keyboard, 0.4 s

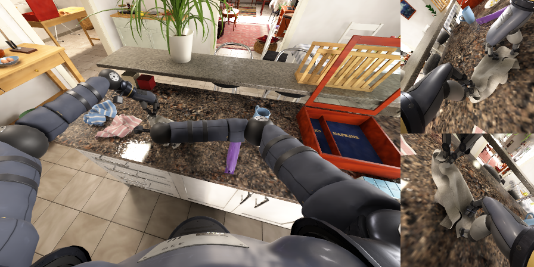R -119 529 379, 1 100 3, 17 -3 99, 36, tips 15 21 124, 24 72 125, 6 73 125, -10 40 66, -21 39 59. L -233 462 493, 2 100 1, -95 2 -32, 0, tips 17 -39 125, 27 -49 125, 6 -45 123, -10 -43 56, -22 -41 51. Base. Head -6 52. Camera 545, 0 78 62, 100 0 0

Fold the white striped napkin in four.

R> d1 f3
